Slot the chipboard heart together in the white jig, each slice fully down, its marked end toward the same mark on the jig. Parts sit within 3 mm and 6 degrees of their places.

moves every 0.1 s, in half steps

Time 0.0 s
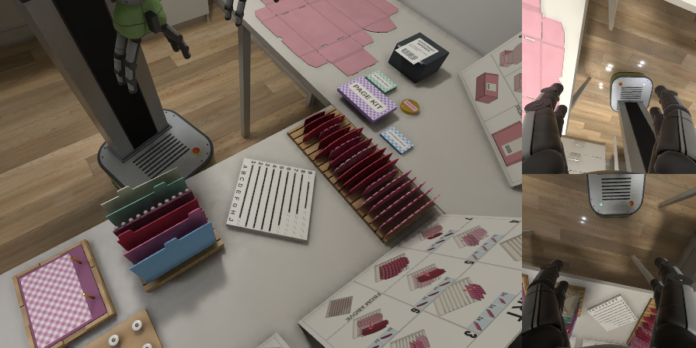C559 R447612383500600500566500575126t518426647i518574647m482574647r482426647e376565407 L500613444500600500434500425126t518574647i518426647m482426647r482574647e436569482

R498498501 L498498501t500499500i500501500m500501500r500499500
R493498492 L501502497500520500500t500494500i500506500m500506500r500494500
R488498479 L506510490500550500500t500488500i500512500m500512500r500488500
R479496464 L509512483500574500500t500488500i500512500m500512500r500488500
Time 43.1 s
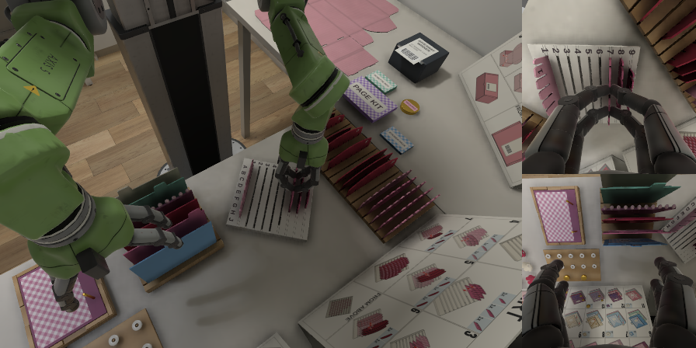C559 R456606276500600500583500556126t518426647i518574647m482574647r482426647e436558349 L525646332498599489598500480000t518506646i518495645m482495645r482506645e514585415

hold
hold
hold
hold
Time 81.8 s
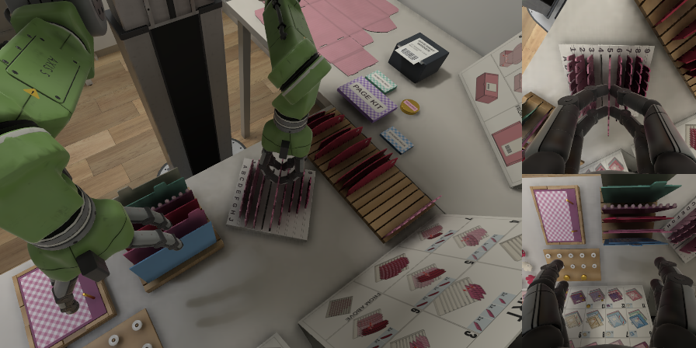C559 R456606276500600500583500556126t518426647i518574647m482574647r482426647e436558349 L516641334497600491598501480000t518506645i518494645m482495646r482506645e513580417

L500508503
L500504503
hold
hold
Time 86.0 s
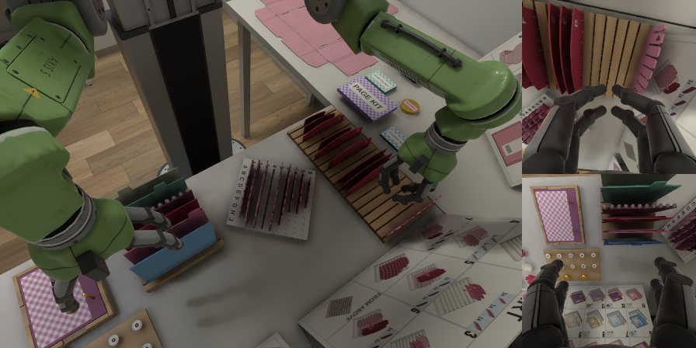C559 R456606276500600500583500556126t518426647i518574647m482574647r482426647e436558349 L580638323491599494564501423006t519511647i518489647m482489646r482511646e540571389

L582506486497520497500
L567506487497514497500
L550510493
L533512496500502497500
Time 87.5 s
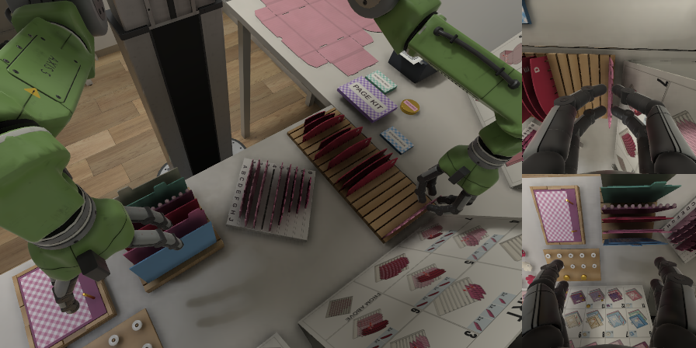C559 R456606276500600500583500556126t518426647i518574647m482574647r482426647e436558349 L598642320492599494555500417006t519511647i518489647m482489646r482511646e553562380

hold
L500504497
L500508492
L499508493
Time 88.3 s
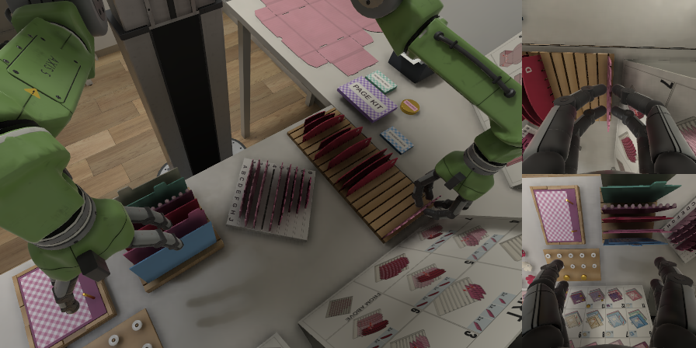C559 R456606276500600500583500556126t518426647i518574647m482574647r482426647e436558349 L597645319492599494555500417006t519511647i518489647m482489646r482511646e554561378

L494504508
hold
L499502501t500497500i500503500m500502500r500498500
Lt500495500i500505500m500505500r500495500
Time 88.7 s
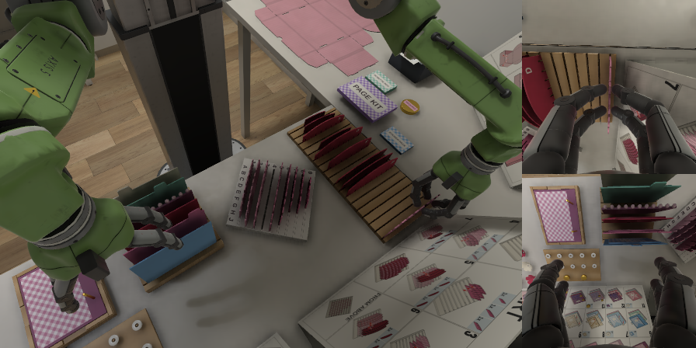C559 R456606276500600500583500556126t518426647i518574647m482574647r482426647e436558349 L597646319492599494555500417004t519510647i518490647m482490646r482511646e553562379

Lt500495500
Lt500495500i500505500m500505500r500495500
Lt500494497i500509496m500508496r500492496
Lt500482490i500527484m500526485r500474485
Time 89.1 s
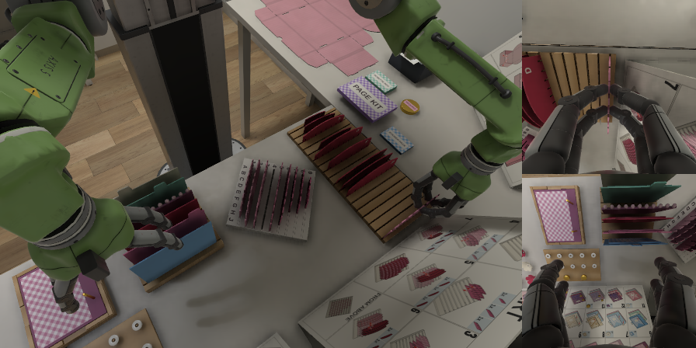C559 R456606276500600500583500556126t518426647i518574647m482574647r482426647e436558349 L597646319492599494555500417000t519507647i518493647m482493647r482507646e554562379

Lt500471480i500541468m500540469r500461470
Lt500468477i500544463m500543464r500458465
L499496501i500543464m500542465
L499482501r500459467
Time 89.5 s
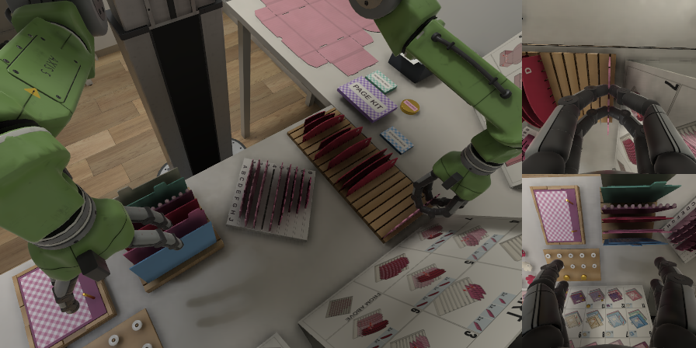C559 R456606276500600500583500556126t518426647i518574647m482574647r482426647e436558349 L597646319492599494555500416000t519505646i518494646m482494645r482505645e554562379

L496466501t500470478
L492452500m500542466
L486440497
L469430494
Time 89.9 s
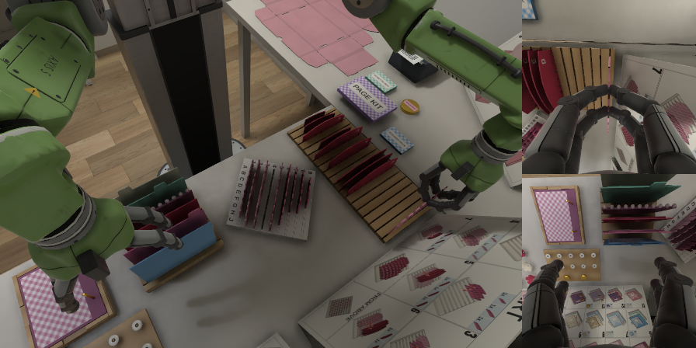C559 R456606276500600500583500556126t518426647i518574647m482574647r482426647e436558349 L595635318492600494555499417000t519505645i518494646m482494645r482505645e551563381

L448432496501496501500
L417454507501486501500e449528525
L391478521501476501500e433546541
L378492531500468503500
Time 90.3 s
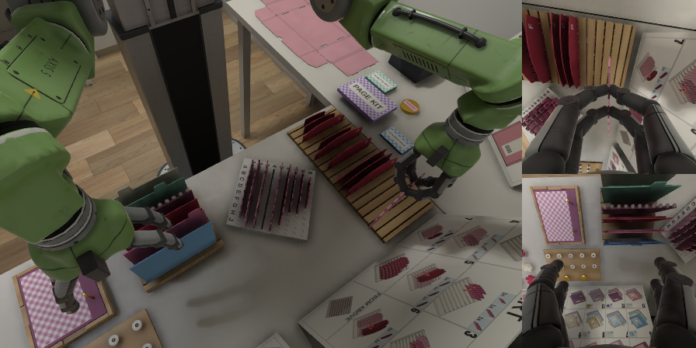C559 R456606276500600500583500556126t518426647i518574647m482574647r482426647e436558349 L576626320493600493565499424000t519505645i518494646m482494645r482505645e539569387

L375494531500464503500
L375496531501460504500
L375498531501458504500
L375502531503456503500
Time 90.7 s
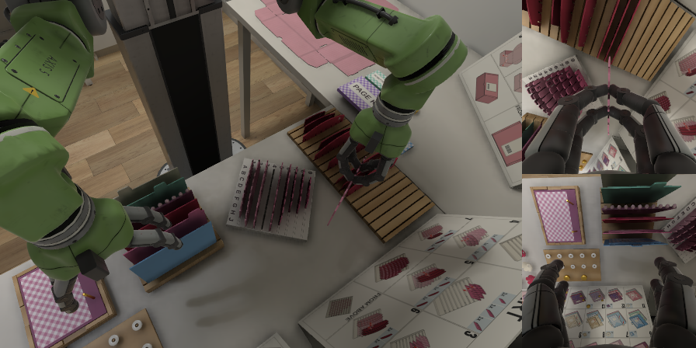C559 R456606276500600500583500556126t518426647i518574647m482574647r482426647e436558349 L550625326496599491585499447000t519505645i518494646m482494645r482505645e524575401

L377506529503456503500
L375508528501460504500
L377510529501466504500
L385516529500474503500
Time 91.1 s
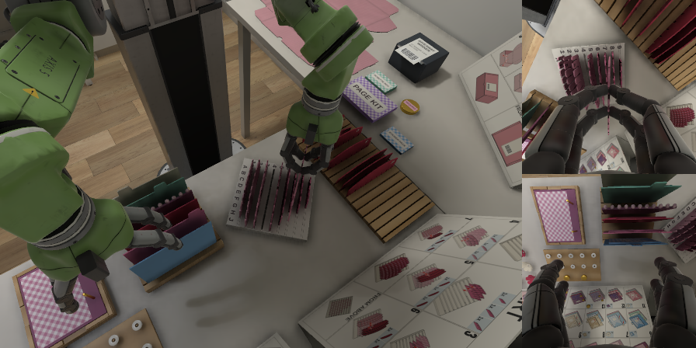C559 R456606276500600500583500556126t518426647i518574647m482574647r482426647e436558349 L524627332498599490596500473000t519505645i518494646m482494645r482505645e515576413

L400524524500480503500
L435544517
L472562508
L493560504
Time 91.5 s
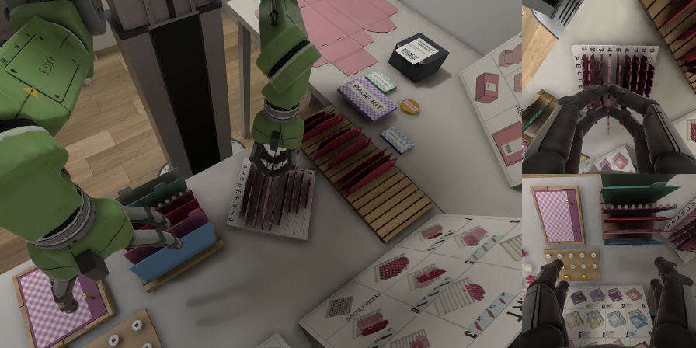C559 R456606276500600500583500556126t518426647i518574647m482574647r482426647e436558349 L512637335498600490598500479000t519505645i518494646m482494645r482505645e513579418

L499544501
L499526504
L499510504
hold
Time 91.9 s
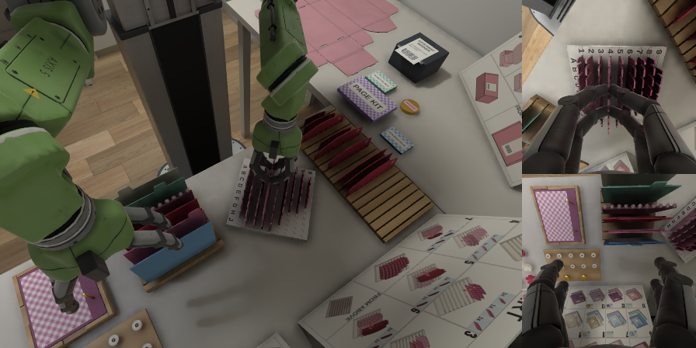C559 R456606276500600500583500556126t518426647i518574647m482574647r482426647e436558349 L512642335497599490598501479000t519505645i518494646m482494645r482505645e513580418

L499500501
hold
L501500501
hold
hold
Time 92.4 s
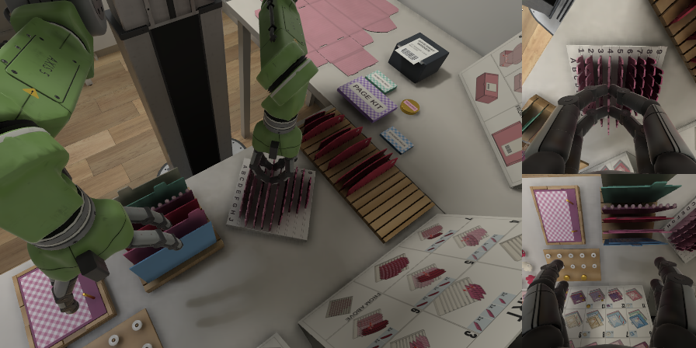C559 R456606276500600500583500556126t518426647i518574647m482574647r482426647e436558349 L512642335497599490598501479000t519505645i518494646m482494645r482505645e513580418

hold
hold
L500502503
L501506501500500503500
L503508500t500471479i500544463r500460468
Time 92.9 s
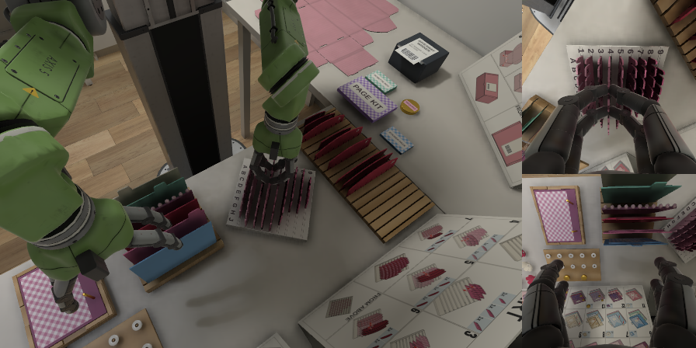C559 R456606276500600500583500556126t518426647i518574647m482574647r482426647e436558349 L512643335496599490598502479000t519505645i518494646m482494645r482505645e513580418

L503506500
L501506501
L500506503
L497508503
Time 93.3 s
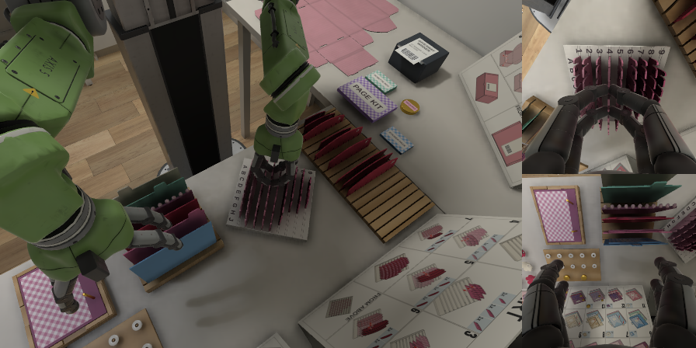C559 R456606276500600500583500556126t518426647i518574647m482574647r482426647e436558349 L512645334496599490598502479000t519505645i518494646m482494645r482505645e513581418

L499508501
L500506503
hold
hold
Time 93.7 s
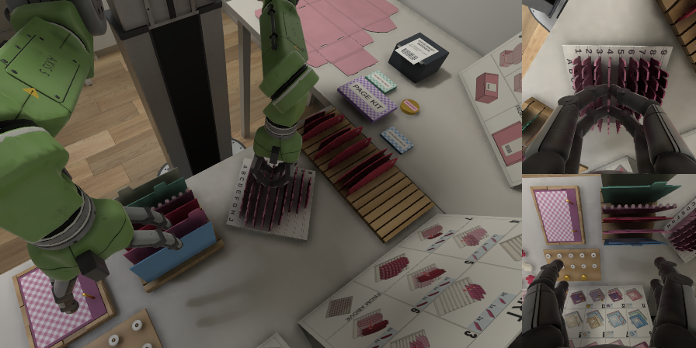C559 R456606276500600500583500556126t518426647i518574647m482574647r482426647e436558349 L512646334496599490598502479000t519505645i518494646m482494645r482505645e513581418

hold
hold
L501500501
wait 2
Lt500477485i500536474m500534476r500468478
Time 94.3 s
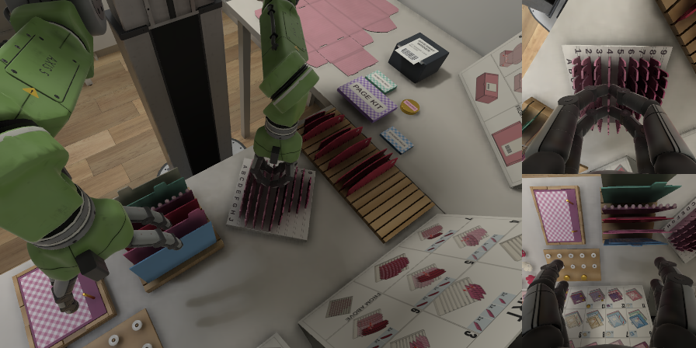C559 R456606276500600500583500556126t518426647i518574647m482574647r482426647e436558349 L512646334496599490598502479000t519505645i518494646m482494645r482505645e513581418

L500498503t500492496i500514493m500513494r500488494
Lt500501500i500500501m500500501r500500501
L501496501t500501500i500499500m500499500r500501500
Lt500501500i500498500m500499500r500501500
L500496503t500501499i500499499m500499499r500502499
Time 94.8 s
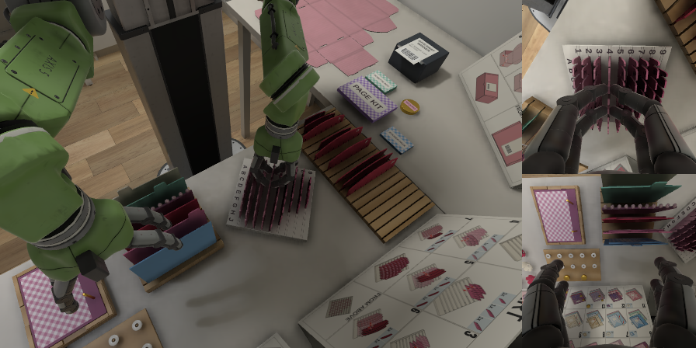C559 R456606276500600500583500556126t518426647i518574647m482574647r482426647e436558349 L512645334496599490598502479001t519508646i518491647m482491646r482508646e513581418

L500494503t500505499i500495499m500496499r500505499
L500490503t500506500i500494499m500494499r500507500
L500484503t500505501i500495500m500494500
L503480503500502500500t500500501i500501501m500500501r500500501
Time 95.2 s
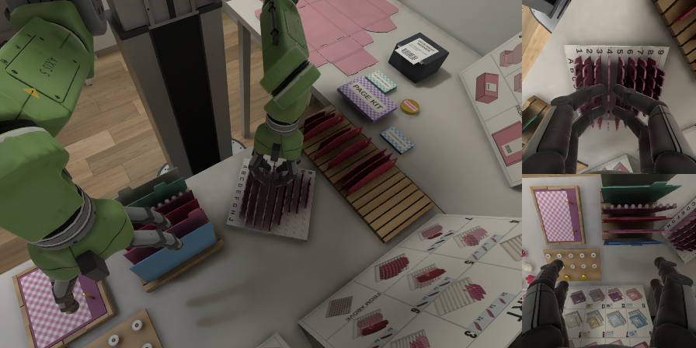C559 R456606276500600500583500556126t518426647i518574647m482574647r482426647e436558349 L512643335496599490598502479011t519513646i518486646m482487645r482513646e513580418

L517478511500506500500t500494498i500510497m500510497r500491497
L532478521500512497500t500499501i500501501m500500501r500500501
L551478534499520496500t500497499i500506498m500505498r500495498
L566484544499530493500t500487494i500518491m500517491r500483491
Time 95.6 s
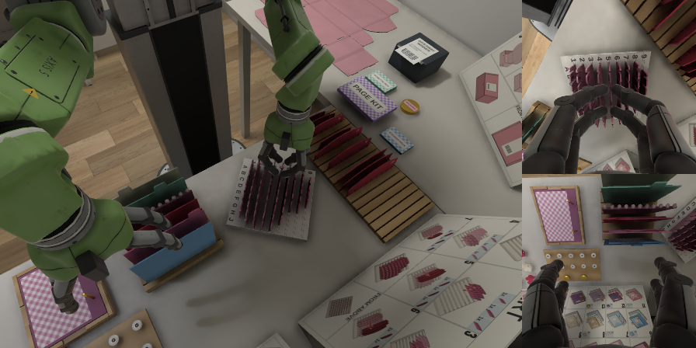C559 R456606276500600500583500556126t518426647i518574647m482574647r482426647e436558349 L519639339496599490595500470004t519511646i518490646m482490645r482510645e513580422

L583488553496540490500t500498499i500503499m500503499r500497499
L595490558494550489500t500493497i500511495m500511496r500489496
L602496563493558487500t500504502i500494503m500495503r500505503
L606502564492562486500
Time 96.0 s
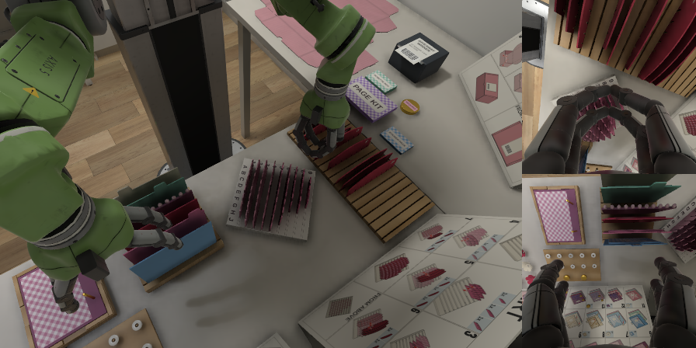C559 R456606276500600500583500556126t518426647i518574647m482574647r482426647e436558349 L539637350499599486578492438000t519508645i518495644m482494644r482506644e511580430

L600508561490556487500
L590510557492546491500
L575512547493532493500r500501501
L561514536496520493500
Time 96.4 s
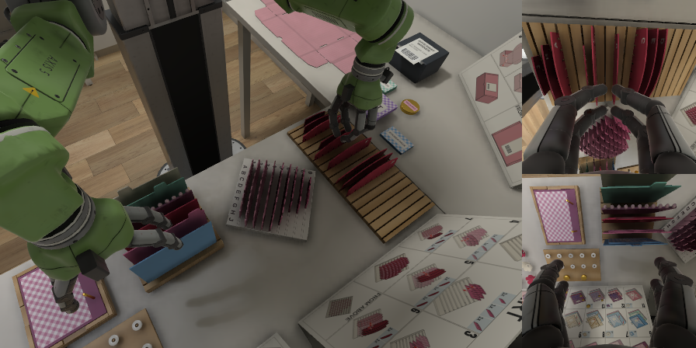C559 R456606276500600500583500556126t518426647i518574647m482574647r482426647e436558349 L558639362499598480552483416005t519511646i518490647m482490646r482511646e507582432

L542516526499512496500
L525514517
L511510509
hold
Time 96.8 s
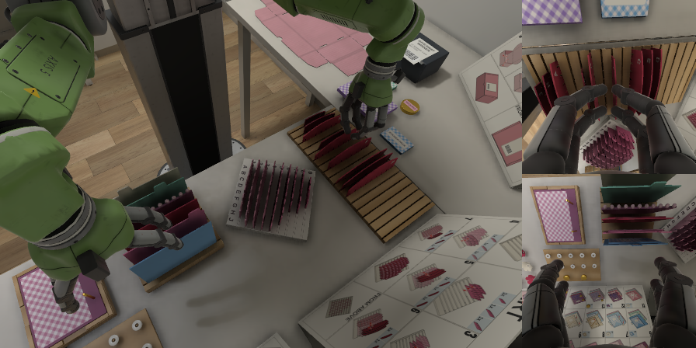C559 R456606276500600500583500556126t518426647i518574647m482574647r482426647e436558349 L565642366499598479547482414005t519511646i518490647m482490646r482511647e508583430

hold
L499498501
hold
hold
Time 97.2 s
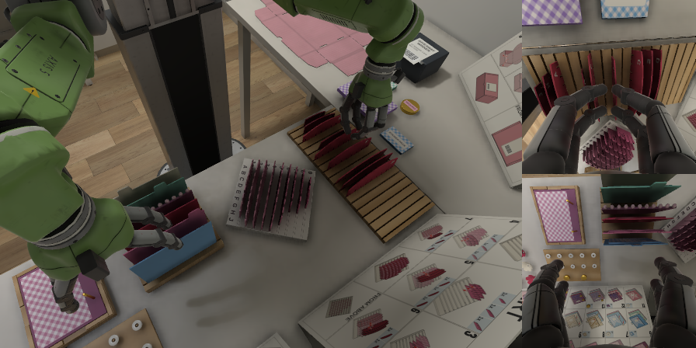C559 R456606276500600500583500556126t518426647i518574647m482574647r482426647e436558349 L565642366499598479547482414005t519511646i518490647m482490646r482511647e508583430

B496499502
B485494506
B470488512
B458484516
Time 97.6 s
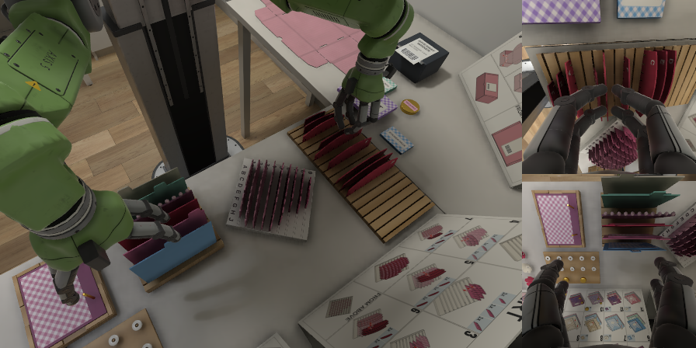C559 R454607280499600500582500558126t518426647i518574647m482574647r482426647e432558353 L560643373499598480550483415005t519511646i518490647m482490646r482511647e502583435

B452482519
B454482518
B461485515
B474490510
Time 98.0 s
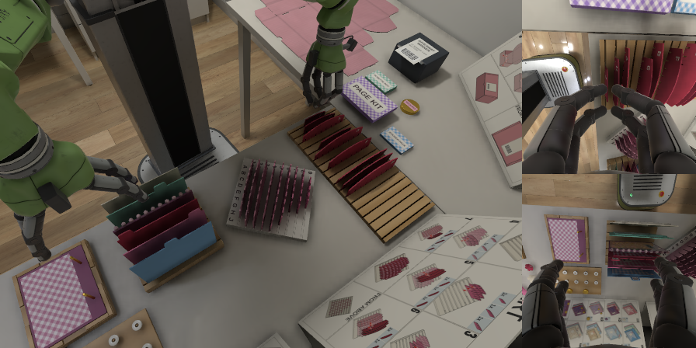C559 R440605294501600499579500562126t518426647i518574647m482574647r482426647e418558363 L542641391502598479554481418005t519511646i518490647m482490646r482511647e484583449

hold
hold
hold
hold
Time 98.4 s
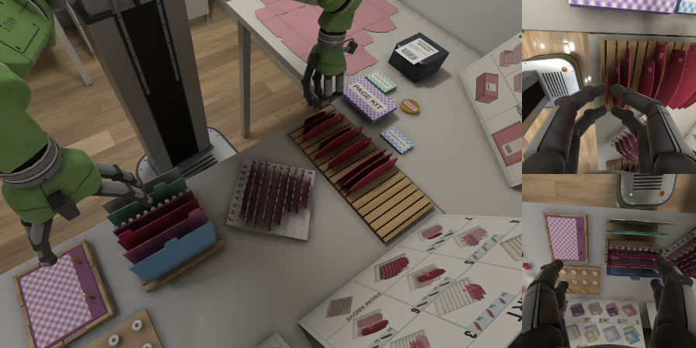C559 R443607292499600500579500562126t518426647i518574647m482574647r482426647e417558364 L545643390501598480554482418005t519511646i518490647m482490646r482511647e482583450

hold
hold
hold
hold
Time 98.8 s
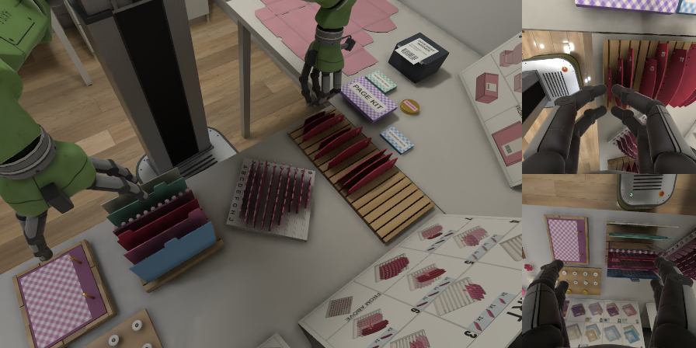C559 R441606293500600500579500562126t518426647i518574647m482574647r482426647e416558364 L543641391501598479554482418005t519511646i518490647m482490646r482511647e481583451

hold
hold
L503510497
L500518497
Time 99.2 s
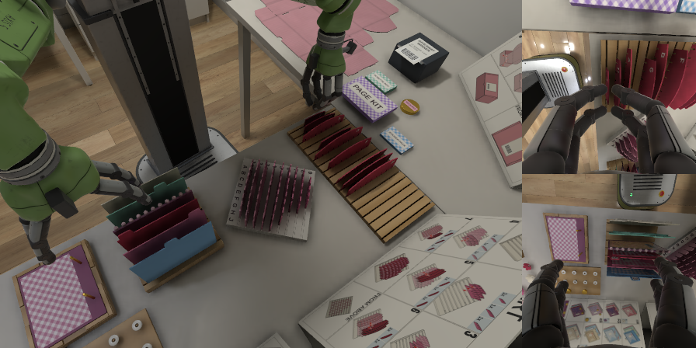C559 R442606292500600500579500562126t518426647i518574647m482574647r482426647e417558364 L544644390501598479554482418005t519511646i518490647m482490646r482511647e482583450

L499524498
L498524501
L500516500
L500508500
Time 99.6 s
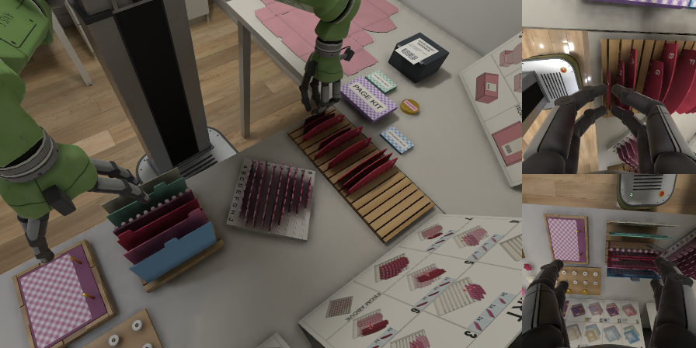C559 R442606293500600500579500562126t518426647i518574647m482574647r482426647e416558364 L544648390501598479554482418005t519511646i518490647m482490646r482511647e482584450

hold
L500502500
hold
hold
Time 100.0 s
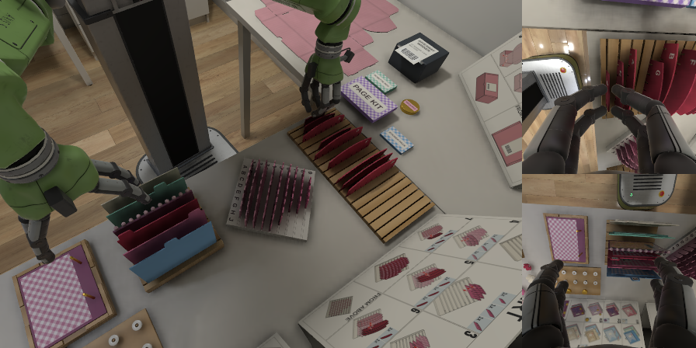C559 R442606293500600500579500562126t518426647i518574647m482574647r482426647e416558364 L544648389501598479554482418005t519511646i518490647m482490646r482511647e482584450

L498498504
hold
hold
hold
L502508499
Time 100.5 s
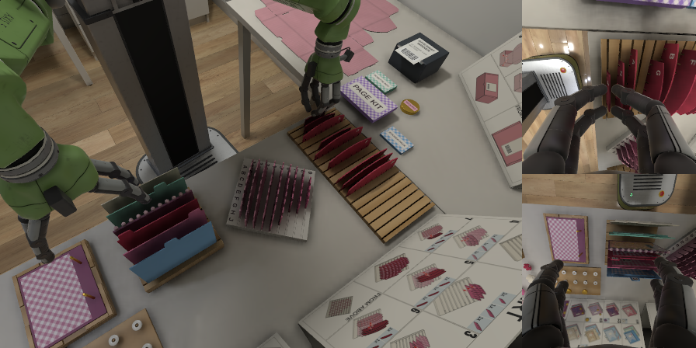C559 R442606293500600500579500562126t518426647i518574647m482574647r482426647e416558364 L544648390501598479554482418005t519511646i518490647m482490646r482511647e482584450

L500518497
L500518497
L499514498
L497512503
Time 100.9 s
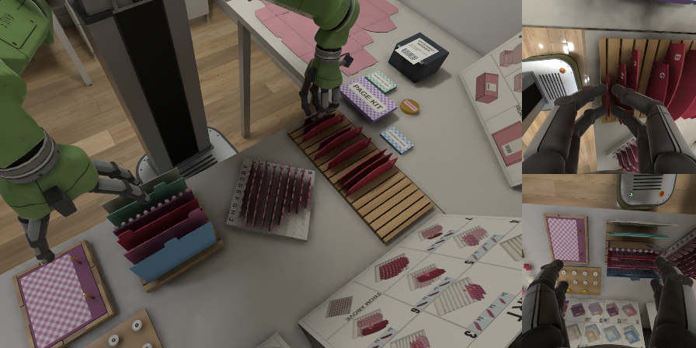C559 R442606293500600500579500562126t518426647i518574647m482574647r482426647e416558364 L544652389501598479554482418005t519511646i518490647m482490646r482511647e483585449

L495510504
L497508503
L500506500t500498500i500503500m500502500r500498500
Lt500496500i500505500m500504500r500496500
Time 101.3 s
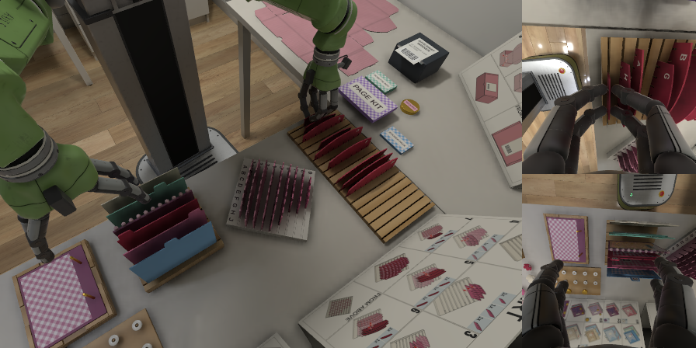C559 R442606293500600500579500562126t518426647i518574647m482574647r482426647e416558364 L544653389501598479554482418004t519510646i518490647m482490646r482509646e483585449

Lr500496500
Lt500496500i500500499m500504500r500501500
L498502501t500495498i500509496m500508497r500492497
L497490503t500483491i500528484m500526485r500474485
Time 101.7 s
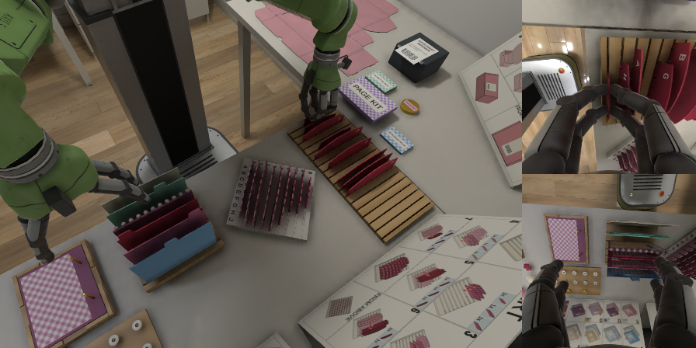C559 R442606293500600500579500562126t518426647i518574647m482574647r482426647e417558364 L544653389501598479554482418000t519507647i518491647m482492647r482508646e483585449

L495474504t500472481i500542470m500540470r500460470
L491456505t500469477i500544464m500543464r500457464
L485444505t500470478i500543465m500542465r500458465
L475434495r500458466
